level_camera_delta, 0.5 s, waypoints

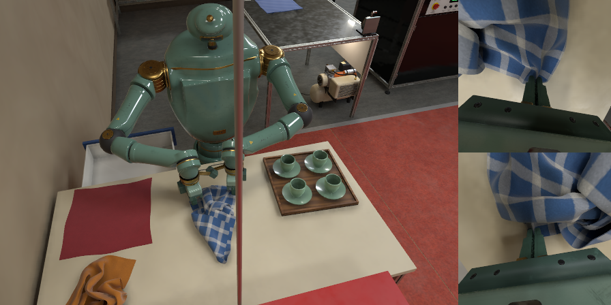R -155 959 744, 0 100 0, 39 0 -92, 2. L -3 959 788, 0 100 0, 5 0 100, 3. Base. Camera 1774, -2 69 72, 100 2 0

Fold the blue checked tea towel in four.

R487447496500501500498 L527447500500492500497 B500500500
